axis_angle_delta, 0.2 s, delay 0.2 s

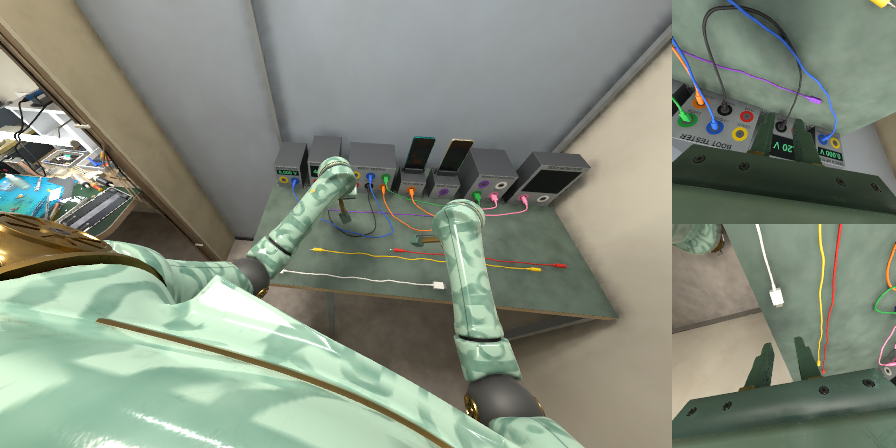R 457 -139 125, 15 -39 -91, 94 35 0, 30. L 530 255 125, 44 24 -87, -51 86 -1, 26. Base. Head 27 54. Camera 101 35 657, 52 26 -81, 45 -89 0

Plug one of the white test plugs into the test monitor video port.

right position: 0.1 -0.1 -0.1; rotation: 0.72 0.68 -0.13 0.1
left position: 0.1 -0.1 0.0; rotation: 0.77 0.61 0.19 0.1
base: -0.9 0.8 0.5
head: -0.1 0.0
